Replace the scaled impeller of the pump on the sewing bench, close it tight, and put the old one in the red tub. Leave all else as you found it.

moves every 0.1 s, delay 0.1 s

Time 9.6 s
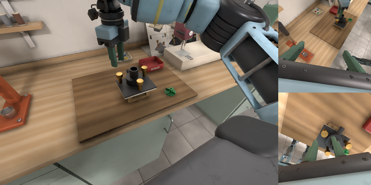C545 R480563348500600500544500590038e553524329 L405511284540566563575516436110e370540209 E471545

R500504499500504500500
hold
hold
R500508501500508501496
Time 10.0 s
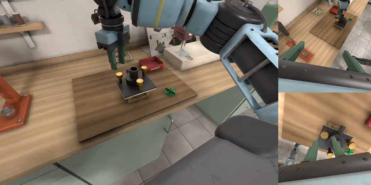C545 R480564348500600500548500588038e553525329 L405511284540566563575516436110e370540209 E471545

R499516501500516501500
R499521501500519500500
R499521501500519500500
R500519501500520500500
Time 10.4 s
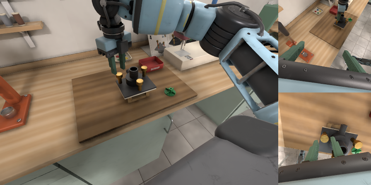C545 R479571348500600500566500575034e554527330 L405511284540566563575516436110e370540209 E471545

R500515500500522500500
R500509500499533500500
R499503500499544500500
R499499500500550500500
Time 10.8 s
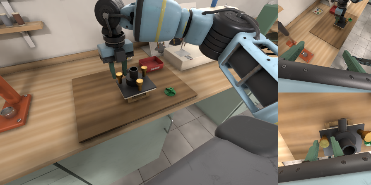C545 R480577348500600500595501532034e555530330 L405511284540566563575516436110e370540209 E471545

R500499499500551500500e499494499
R500500500500552500500
R500500500499552500500
R500500500499552500500
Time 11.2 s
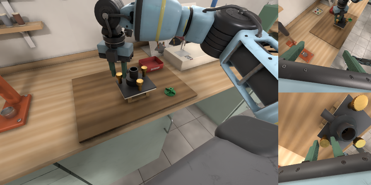C545 R479577348500600500594500466034e555528330 L405511284540566563575516436110e370540209 E471545

R500500500500551500500
R500500500500551500500e501492498
R500500500499548500500
R500499500499531500500
